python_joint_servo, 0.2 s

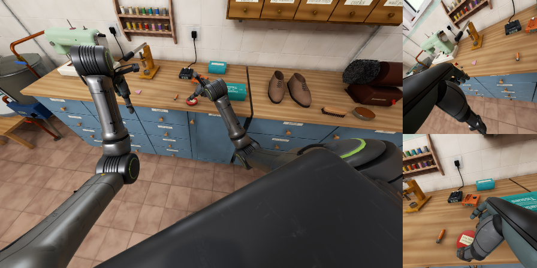R joints 27 16 113 2 -84 75, 742 -284 66, 54 44 -71, 64 -77 2, 57, tips 18 4 148, 18 107 150, 7 51 88, -12 48 79, -25 46 71. L joints 54 -11 100 -15 -115 12, 704 43 155, 0 0 -100, -100 0 0, 114, tips 18 13 147, 25 -124 148, 5 -124 149, -15 -125 145, -33 -123 122. Torso joints 623. Camera 124 -34 544, 55 -27 -79, -43 -90 0
right.servo_j([0.470, 0.280, 1.973, 0.043, -1.475, 1.314])
right.gripper.move(0.057)
right.move_thumb(0.018, 0.004, 0.148)
right.move_index(0.018, 0.107, 0.150)
right.move_middle(0.007, 0.051, 0.088)
right.move_ring(-0.012, 0.048, 0.079)
right.move_little(-0.025, 0.046, 0.071)
left.servo_j([0.947, -0.184, 1.752, -0.254, -2.016, 0.205])
left.gripper.move(0.114)
left.move_thumb(0.018, 0.013, 0.147)
left.move_index(0.025, -0.124, 0.148)
left.move_middle(0.005, -0.124, 0.149)
left.move_ring(-0.015, -0.125, 0.145)
left.move_little(-0.033, -0.123, 0.122)
torso.move(0.623)

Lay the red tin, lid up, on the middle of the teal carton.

right.servo_j([0.428, 0.228, 1.935, -0.003, -1.394, 1.292])
right.move_middle(0.007, 0.052, 0.088)
